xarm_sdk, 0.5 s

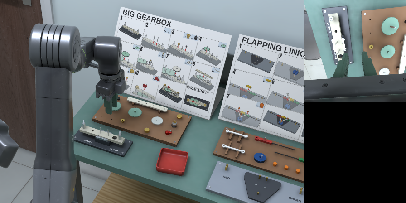R 550 83 119, 0 0 -100, 100 -1 0, 26. Base. Camera -545 -489 1195, 71 28 -65, 38 -92 2
arm.set_servo_cartesian([550.1, 82.9, 119.3, 179.9, -0.1, 89.5])
arm.set_gripper_position(204)
base.move(0.0, 0.0, 0.0)

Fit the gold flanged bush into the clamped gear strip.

arm.set_servo_cartesian([598.3, 67.9, 66.4, 180.0, 0.0, 89.5])
base.move(0.1, -0.1, 0.0)
